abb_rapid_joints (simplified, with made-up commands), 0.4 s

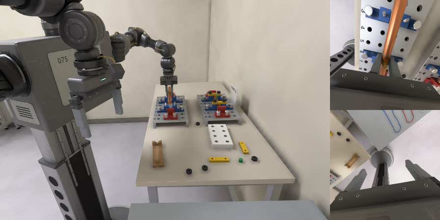R joints 119 27 -82 138 -84 33 -155, 351 -159 390, 0 0 -100, 0 -100 0, 110. L joints 77 113 -99 117 -70 -4 27, 171 626 146, 0 -1 -100, 91 41 0, 21. Torso joints 857. Camera 680 -471 611, -40 81 -43, 90 42 -6
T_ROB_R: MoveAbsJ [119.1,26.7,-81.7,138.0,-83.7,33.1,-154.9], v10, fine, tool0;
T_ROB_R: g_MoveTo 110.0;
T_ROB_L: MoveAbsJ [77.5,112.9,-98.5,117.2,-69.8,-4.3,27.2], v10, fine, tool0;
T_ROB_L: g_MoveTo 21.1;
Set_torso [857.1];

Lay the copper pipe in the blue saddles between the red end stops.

T_ROB_R: MoveAbsJ [119.1,26.8,-81.6,138.1,-83.7,33.0,-154.8], v10, fine, tool0;
T_ROB_L: MoveAbsJ [77.2,113.0,-99.1,117.1,-69.4,-4.9,26.4], v20, fine, tool0;
T_ROB_L: g_MoveTo 0.0;
